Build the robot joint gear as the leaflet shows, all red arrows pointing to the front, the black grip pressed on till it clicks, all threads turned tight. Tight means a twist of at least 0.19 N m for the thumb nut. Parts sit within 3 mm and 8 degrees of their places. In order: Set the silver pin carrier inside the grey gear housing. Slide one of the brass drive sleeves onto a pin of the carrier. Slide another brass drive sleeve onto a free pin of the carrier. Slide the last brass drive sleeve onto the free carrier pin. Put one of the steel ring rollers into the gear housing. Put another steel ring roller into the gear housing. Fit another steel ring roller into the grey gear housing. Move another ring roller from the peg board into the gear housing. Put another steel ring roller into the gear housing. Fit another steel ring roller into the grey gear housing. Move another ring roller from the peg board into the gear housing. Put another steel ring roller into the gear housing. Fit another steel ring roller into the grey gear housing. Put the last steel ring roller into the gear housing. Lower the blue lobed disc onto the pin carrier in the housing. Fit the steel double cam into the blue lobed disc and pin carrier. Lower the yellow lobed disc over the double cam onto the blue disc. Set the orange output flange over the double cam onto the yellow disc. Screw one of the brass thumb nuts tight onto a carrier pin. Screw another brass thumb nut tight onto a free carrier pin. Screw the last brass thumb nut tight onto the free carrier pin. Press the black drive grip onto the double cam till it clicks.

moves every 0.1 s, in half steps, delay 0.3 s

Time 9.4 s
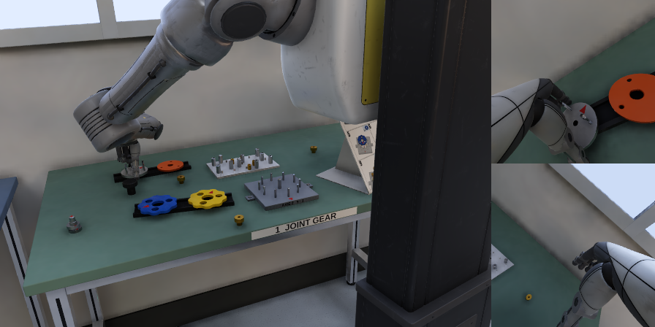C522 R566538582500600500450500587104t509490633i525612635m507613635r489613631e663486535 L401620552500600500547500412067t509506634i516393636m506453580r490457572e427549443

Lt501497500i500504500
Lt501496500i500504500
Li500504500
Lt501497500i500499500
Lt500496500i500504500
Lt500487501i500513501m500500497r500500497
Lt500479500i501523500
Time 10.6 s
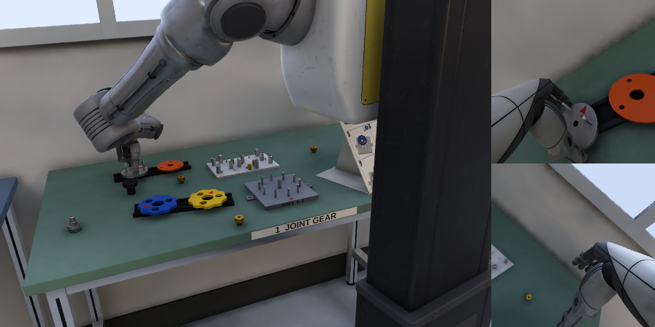C522 R566538582500600500450500587104t509490633i525612635m507613635r489613631e663486535 L401620552500600500547500412054t511498634i516402636m506453577r490457569e427549443

L500486497t501475499m500500497r500499497
Lt501475499m500500497r500499497
Lt501475499m501500497
Lt500475499m501499497r500499498
L501492498t501471498i502528498m500499498
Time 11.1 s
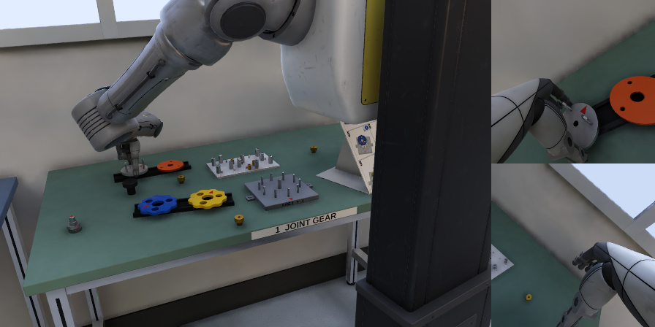C522 R566538582500600500450500587104t509490633i525612635m507613635r489613631e663486535 L401618552500600500547500412054t511497634i516402636m506453572r490456564e426549443

L503468497t501467498i502532498r499498499
L511444493500506500500t501466497i502533497
L545440480500526500500t502466497e466470469
L583454465500548500500t502466497e460470454
L609474455500560500500t502466497e464474455
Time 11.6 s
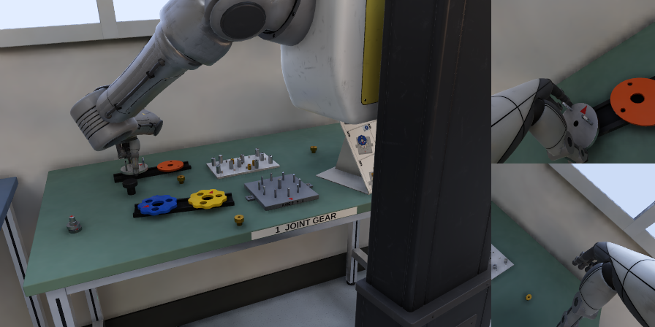C522 R566538582500600500450500587104t509490633i525612635m507613635r489613631e663486535 L401616552500600500547500412054t511497634i517402636m507452568r489454561e425548442

L619490453498566499500t502466497
R500498497 L622498453498570499500t502466497
L623500454500570497500t502466497
L623500454498570496500t502466497
L622498453497570497500t502466497
